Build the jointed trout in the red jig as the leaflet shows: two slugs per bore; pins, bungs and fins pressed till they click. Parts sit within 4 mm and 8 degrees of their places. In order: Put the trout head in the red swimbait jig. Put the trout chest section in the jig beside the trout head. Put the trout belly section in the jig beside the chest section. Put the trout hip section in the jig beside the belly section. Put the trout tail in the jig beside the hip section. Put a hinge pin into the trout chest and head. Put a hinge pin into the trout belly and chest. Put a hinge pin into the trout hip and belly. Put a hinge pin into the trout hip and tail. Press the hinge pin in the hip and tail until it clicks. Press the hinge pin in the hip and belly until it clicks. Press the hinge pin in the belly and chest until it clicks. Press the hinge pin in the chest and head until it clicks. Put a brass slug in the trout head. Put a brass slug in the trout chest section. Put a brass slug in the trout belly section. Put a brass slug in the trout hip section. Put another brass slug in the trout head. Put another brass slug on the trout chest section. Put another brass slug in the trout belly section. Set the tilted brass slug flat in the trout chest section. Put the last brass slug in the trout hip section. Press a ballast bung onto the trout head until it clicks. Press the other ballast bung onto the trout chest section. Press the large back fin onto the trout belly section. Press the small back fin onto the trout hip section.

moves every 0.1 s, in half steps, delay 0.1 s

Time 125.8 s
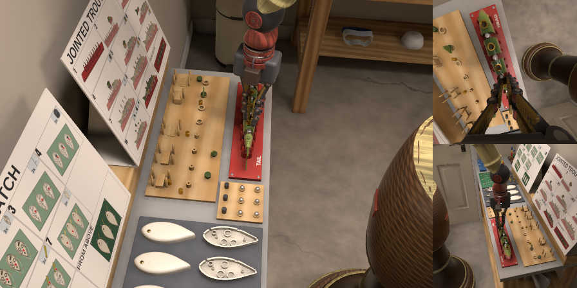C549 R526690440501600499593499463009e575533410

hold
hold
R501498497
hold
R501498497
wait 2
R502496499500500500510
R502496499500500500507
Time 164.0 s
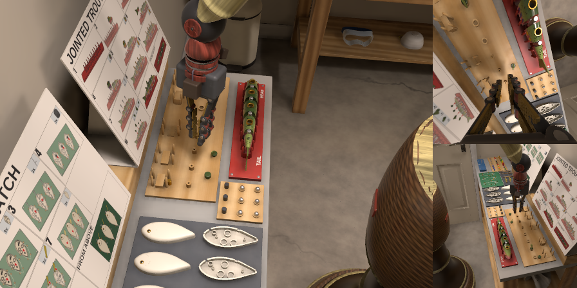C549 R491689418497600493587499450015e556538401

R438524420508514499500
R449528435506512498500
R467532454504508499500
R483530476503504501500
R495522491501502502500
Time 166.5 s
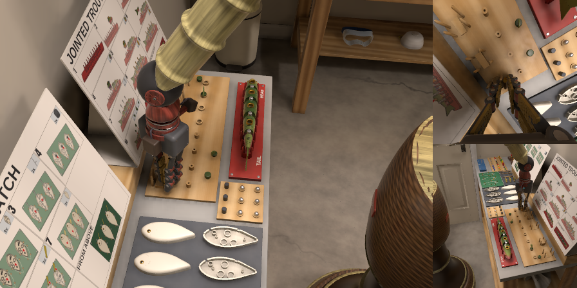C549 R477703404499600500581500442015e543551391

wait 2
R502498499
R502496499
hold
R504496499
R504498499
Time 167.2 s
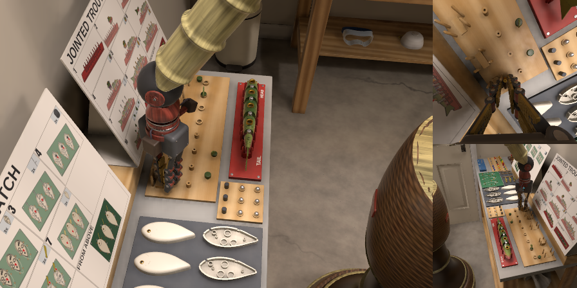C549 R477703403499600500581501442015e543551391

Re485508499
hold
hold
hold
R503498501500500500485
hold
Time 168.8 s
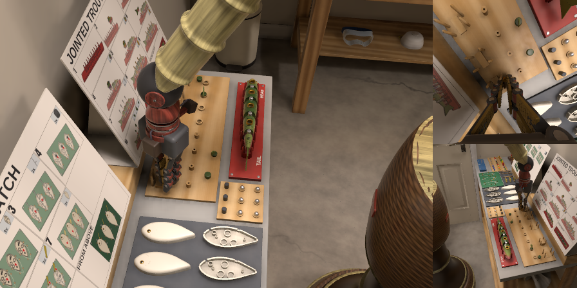C549 R477703403499600500581501442009e542550391

R508456504500498500500
R516438509500496500500
R531432521500492500500
R551440535499486498500
R569454550499480498500
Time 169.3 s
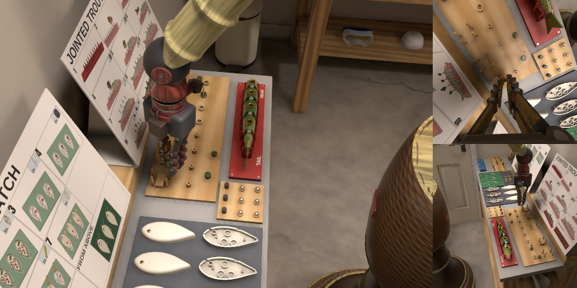C549 R482690406499600500584501446009e549542391

R581470560499476498500
R587482567499474498500
R592488567501472496500
R591488565501472497500
R591490565499472498500
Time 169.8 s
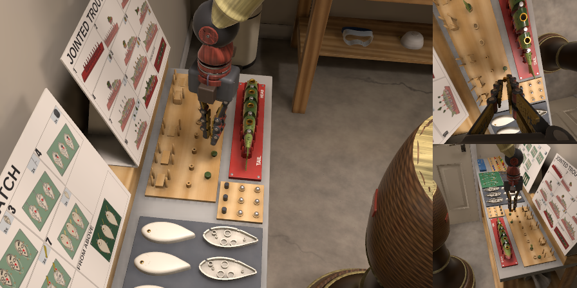C549 R507684424500600499595500470009e565529401

R585494561499474498500
R573500555501478497500
R557506541501484497500
R537510525501490497500
R519510510502494499500
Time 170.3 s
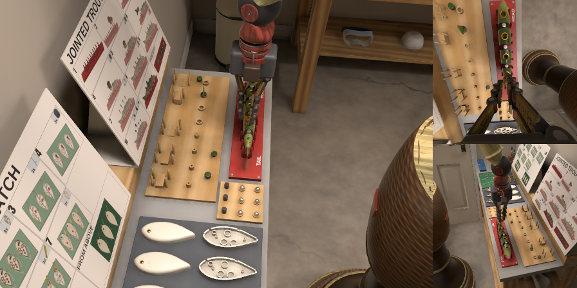C549 R524685437501600497599499487009e573527409

R507506502
R502502499
hold
hold
hold
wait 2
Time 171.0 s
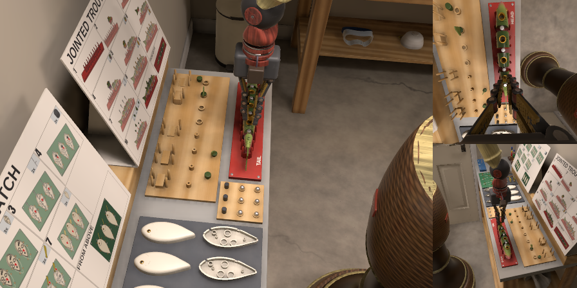C549 R525686437501600498599499488009e573528409

hold
hold
R501496497
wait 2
R502498499
hold
R502498499
R502502499
R501508497502500499500
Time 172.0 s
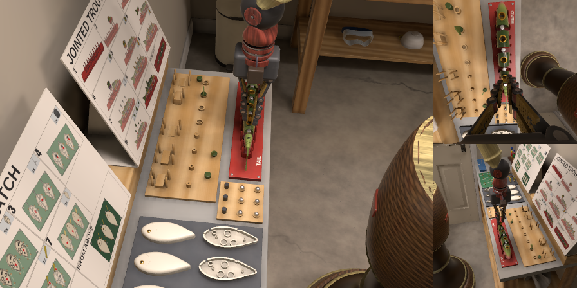C549 R525686437501600498599499488009e573528409

R501512497
R502512499
R504508499
R504504499
hold
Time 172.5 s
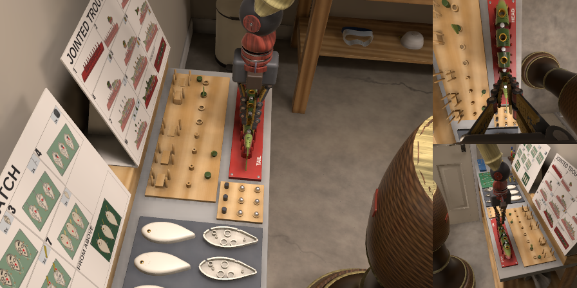C549 R525689437501600499599499488009e571530410

hold
hold
R502498499500500500514
hold
hold
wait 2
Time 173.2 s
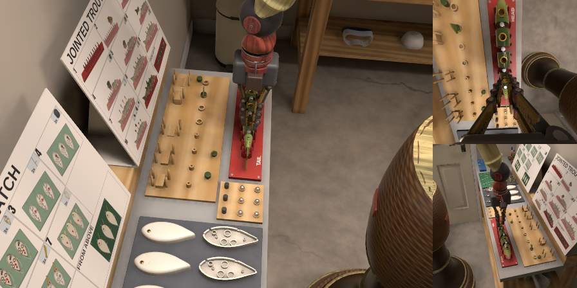C549 R525690437501600499599499488017e570530410

hold
hold
hold
R501490497
R498480494
R488476483
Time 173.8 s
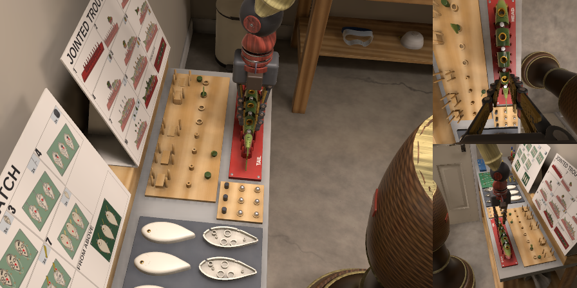C549 R524688436501600499599499488023e571529409

R474478469
R457490451
R444510437
R439526428
R437532429
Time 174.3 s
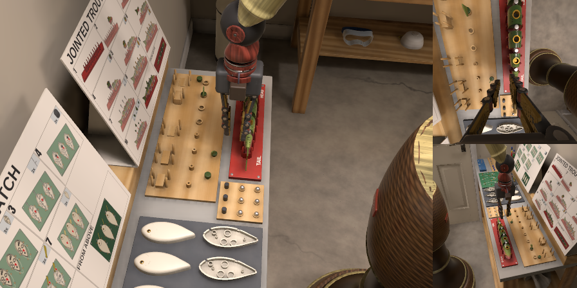C549 R512689423502600500599498488023e564531401

R444534437501500502500
R456534448
R472530463
R484522480
R495514493
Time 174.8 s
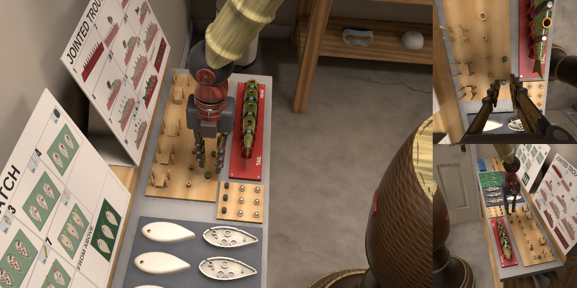C549 R501698410502600500599498488023e554539395

R500508500
Re480508505
hold
R503498501
hold
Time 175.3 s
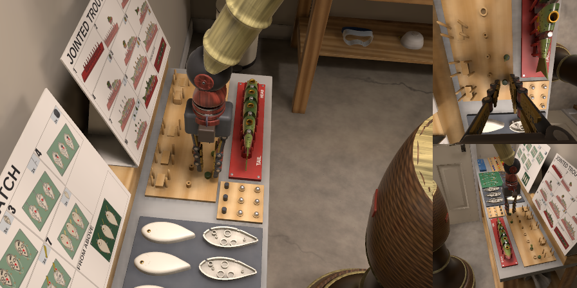C549 R500700410501600500599499488023e553540395

hold
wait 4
R503496503
hold
hold
hold
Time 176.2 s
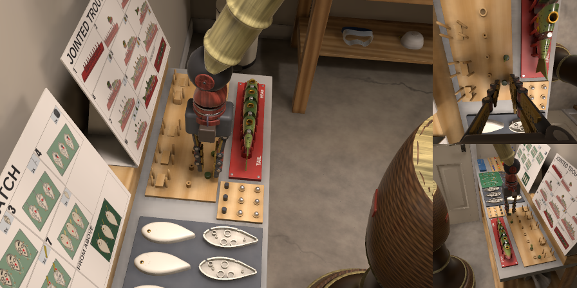C549 R501700410501600500599499488023e553540396

R503504501
R501510502
R501512502
R501512502
R503508501
R503504501
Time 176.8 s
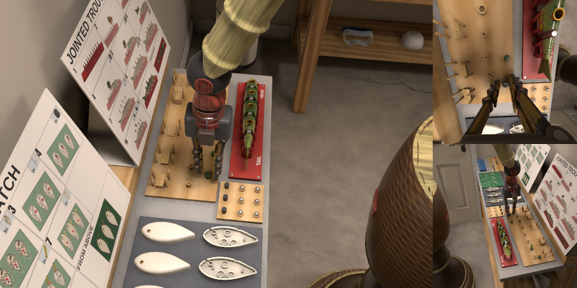C549 R500703410501600500599499488023e551543396

hold
hold
hold
R503496501500500500485
hold
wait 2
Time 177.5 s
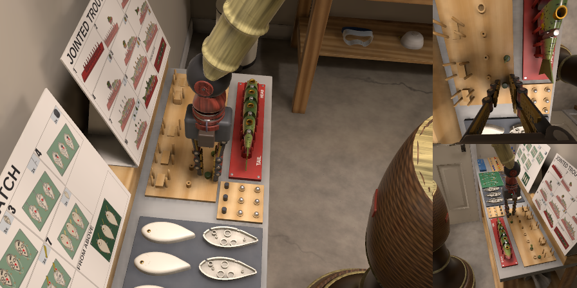C549 R500704410501600500599499488021e551543396

hold
hold
hold
hold
R503492503
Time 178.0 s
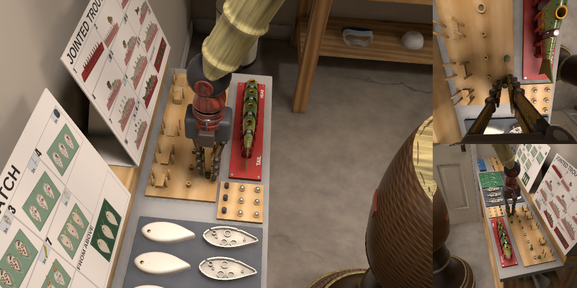C549 R500703410501600500599499488014e551543396

R505480509
R512466521
R521454541
R530450561
R535450581
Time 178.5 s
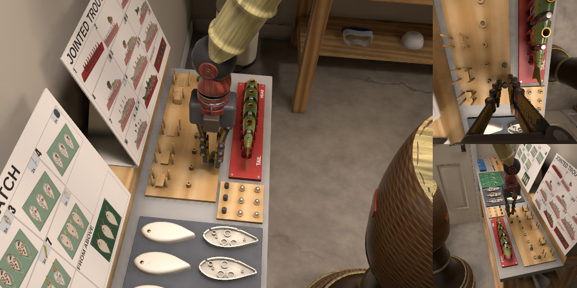C549 R503696417501600500599499488014e555538398

R540454588
R540454590
R541458592
R541462592
R542472593
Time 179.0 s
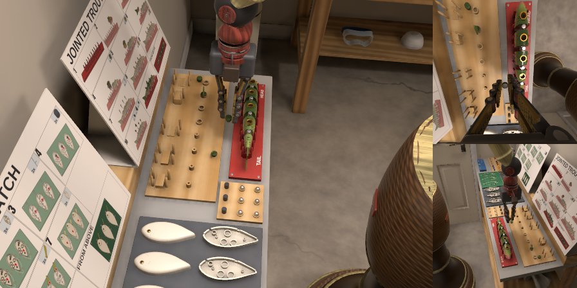C549 R515684443501600499599499488014e569530411

R543480597
R543490597
R543498597
R540504588
R534512571
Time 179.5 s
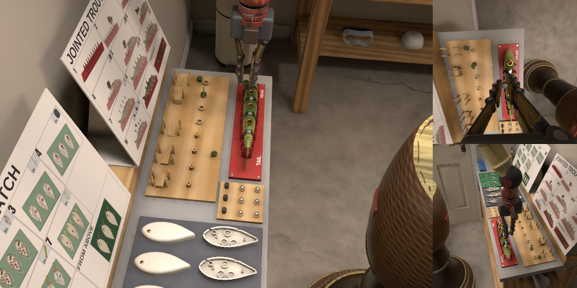C549 R525682467501600499599499488014e575531422

R524516549
R514518527
R506514511
R502508499500500500500
R503502497
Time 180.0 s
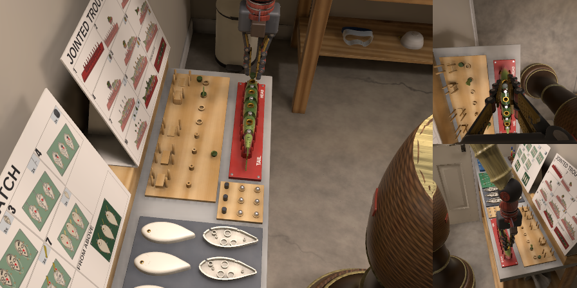C549 R529687477501600499599499488014e576536430

hold
R501498497
hold
hold
hold
hold
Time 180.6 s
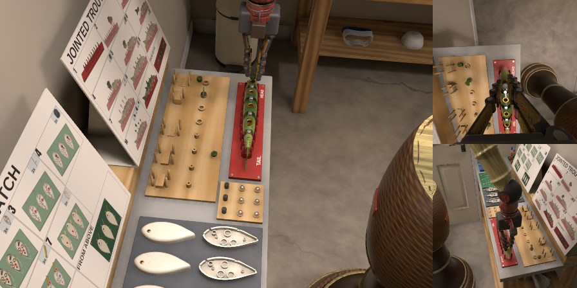C549 R529687477501600499599499488014e576536430

hold
hold
R501496496
R500496494
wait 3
R501496497504500499500
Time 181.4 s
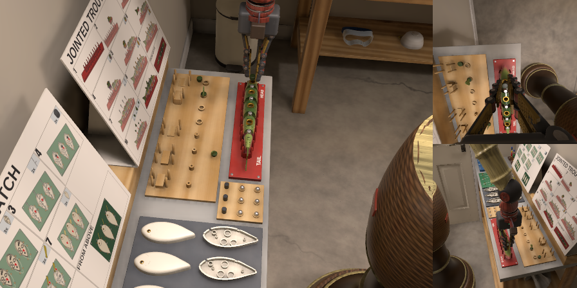C549 R529687476501600499599499488014e576536430

R501496496508500497500
R502498493511500494500
R502500493510500492500
R501498496507500495500
R501496497504500499500
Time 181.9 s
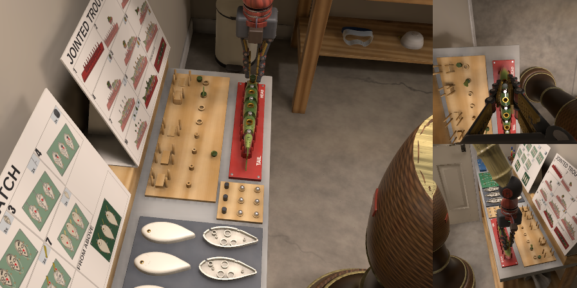C549 R529687475506600506599495488014e574535427

hold
hold
hold
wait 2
R499502498
R502506499
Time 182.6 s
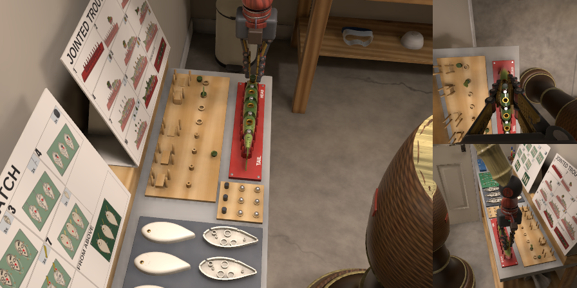C549 R529687476506600507599495488014e573536427

R502510499501500504500
R504514499
R504516499501500504500
R503522497501500504500
R503522497
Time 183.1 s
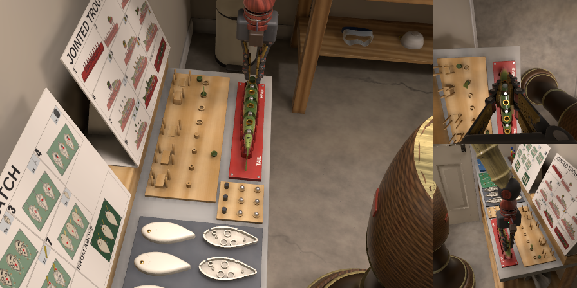C549 R529689476503600508599498488014e573537428

R501520497
R503518497
hold
hold
R504518494510500499500
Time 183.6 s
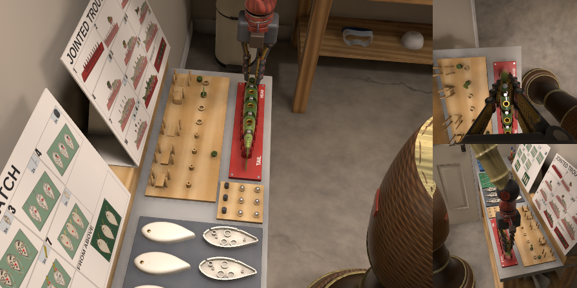C549 R529690476502600508599499488014e573537428

R504518492518500498500
R504518492504500499500
R504518499485500501500
R505518502473500503500
R505518502476500504500
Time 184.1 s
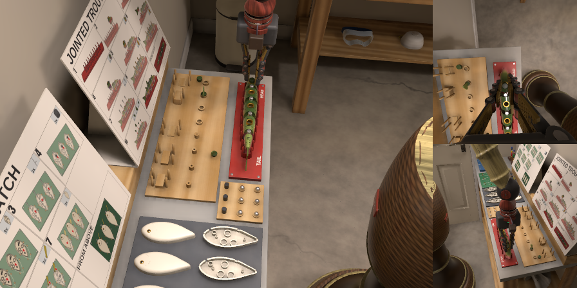C549 R529690476502600505599498488014e573538429

R505518496494500502500
R504516492515500499500
hold
R502516493506500500500
R502516495502500499500
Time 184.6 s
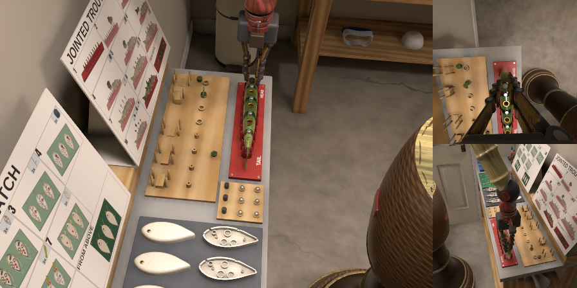C549 R529690476502600507599499488014e573537429

hold
hold
R505512496
R505506496
R503498497
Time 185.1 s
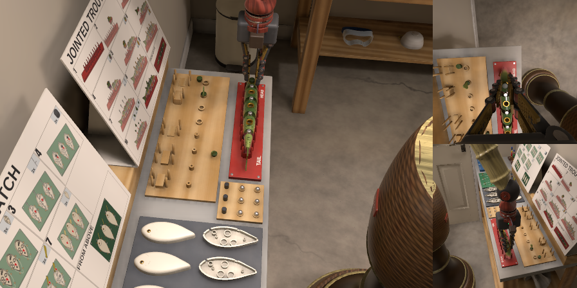C549 R529690476502600508599499488014e573537428

R503492497
R503490497
R503488497
hold
hold
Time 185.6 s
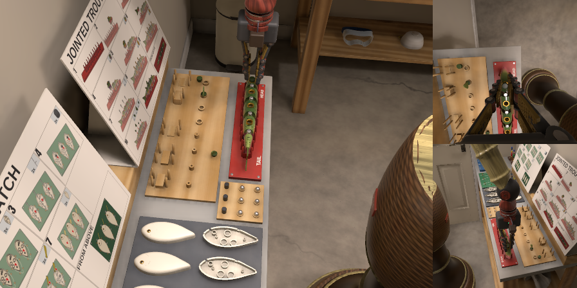C549 R529689476502600508599499488014e574536427

hold
R501496497
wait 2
R503498497
R503500497
R501502497
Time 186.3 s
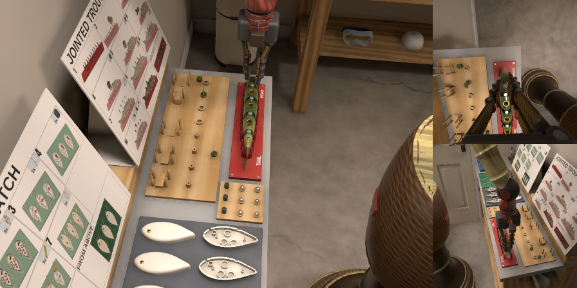C549 R529689476502600508599499488014e574536427

R501502497
R501500497
hold
hold
R501500497500500500510
R501500497500500500509
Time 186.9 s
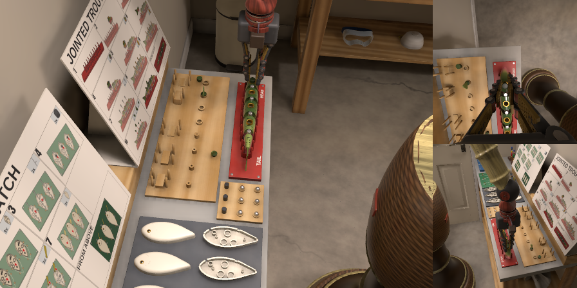C549 R529690476502600508599499488014e574536428

hold
hold
hold
hold
R501488496
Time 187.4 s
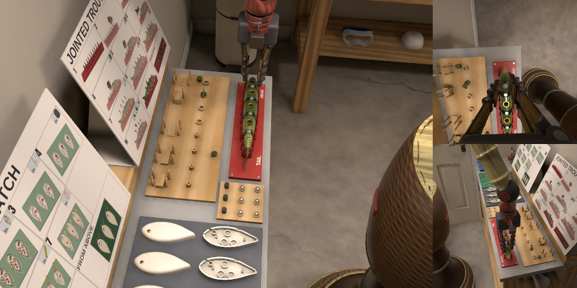C549 R529691476502600507599498488023e574537428

R499474496
R484466503498504501500
R465466515498510501500
R442478529496518501500
R419498541494524502500
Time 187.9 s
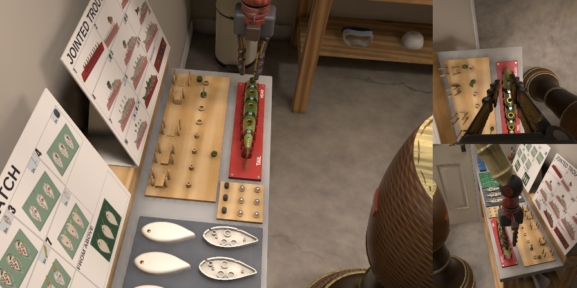C549 R524684478502600506599499483023e572537428

R408518545492528503500
R408528545495528504500
R420534539495524504500
R436538529497520503500
R457538517499514504500
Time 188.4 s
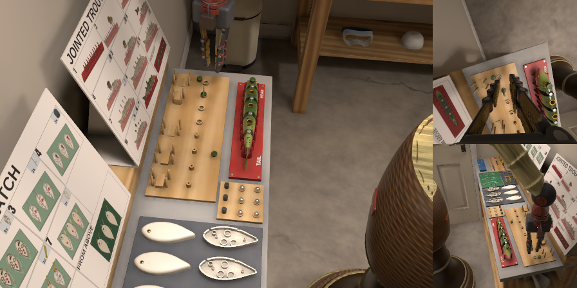C549 R500692491502600499592498460023e559556438

R479534507
R492524503501502504500
R499512498
R501502497
hold
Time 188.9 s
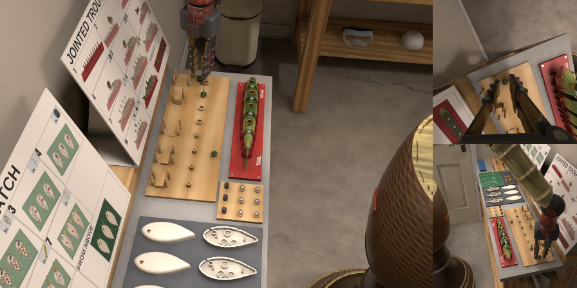C549 R496699493500600499590499456023e557562439

hold
hold
R501504497
R502510499
R502514499501502497500
R502512499
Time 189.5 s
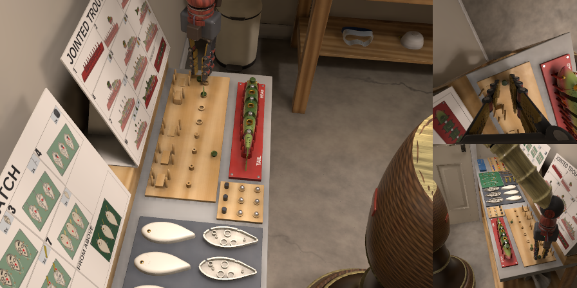C549 R496702493500600499590499456023e556564440

R501508497
R501502497
hold
hold
hold
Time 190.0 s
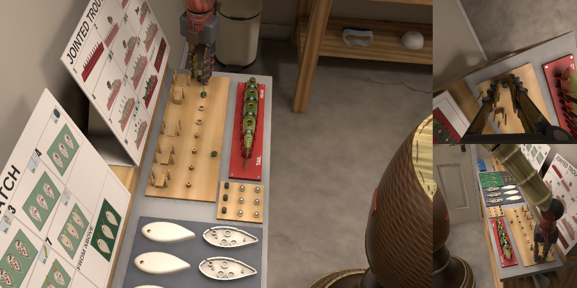C549 R496704493501600499589499455023e555565440

R501496497500500500484
hold
hold
hold
hold
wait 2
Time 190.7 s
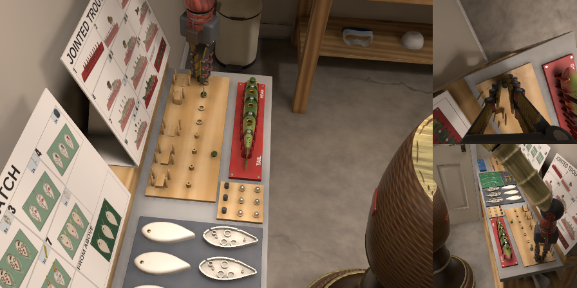C549 R496704493501600499589498455015e555565440

hold
hold
hold
R501492497
R501484497
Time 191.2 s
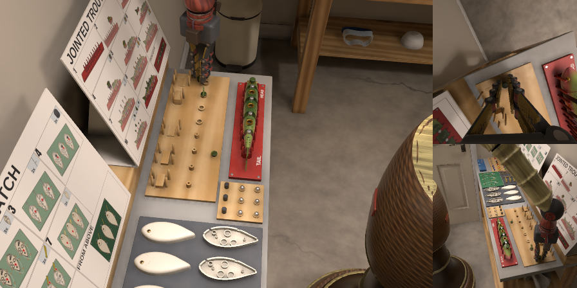C549 R496704493501600499589498455014e555565440

R503474497
R506466494
R516456486500498500500
R530446472
R548440455500496500500
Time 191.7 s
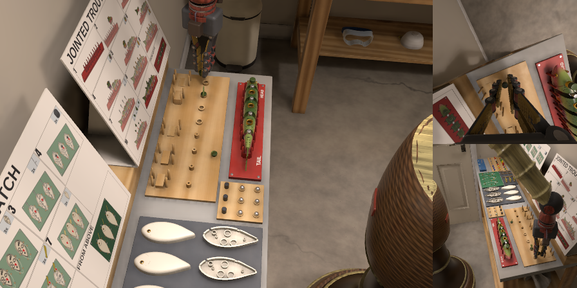C549 R499694490501600500590499456014e559556437

R568444440500494500500
R579452430499494498500
R584462426497494499500
R581474429497494499500
R575486435497494497500
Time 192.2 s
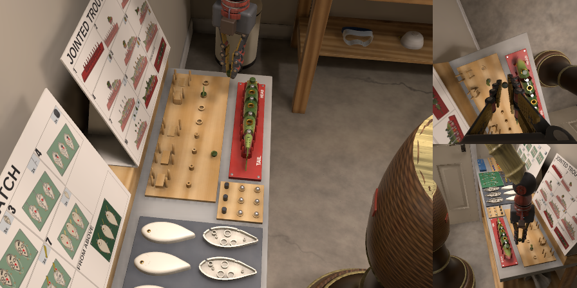C549 R519683472500600500592500461014e572535425

R558496448
R539506465499498498500
R520510480499498498500
R507506491
R503502497
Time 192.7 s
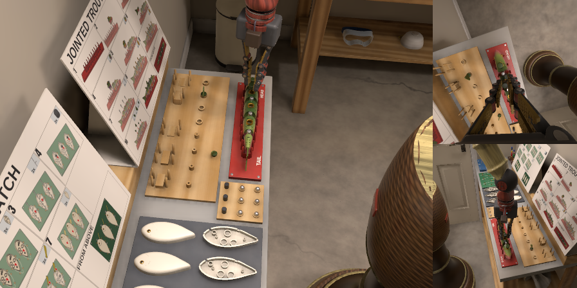C549 R528684464501600499593498463014e576532422

hold
hold
R503496497
hold
hold
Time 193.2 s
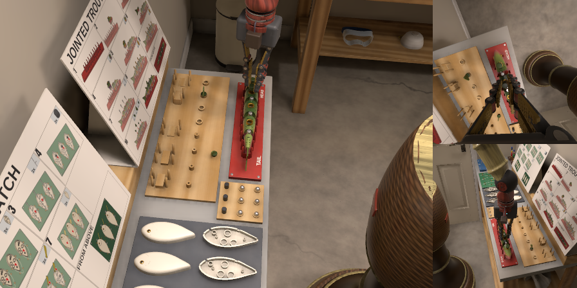C549 R528685464501600499593498463014e576532422

hold
R501502497
R503506497
R504512499
R504516499
R503516497
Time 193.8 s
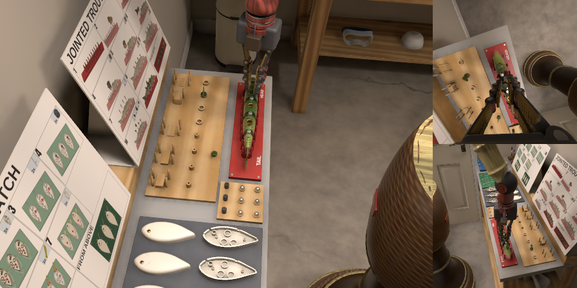C549 R528687464501600499593498463014e575533423

R503520497
R503520497
R503520497
hold
hold
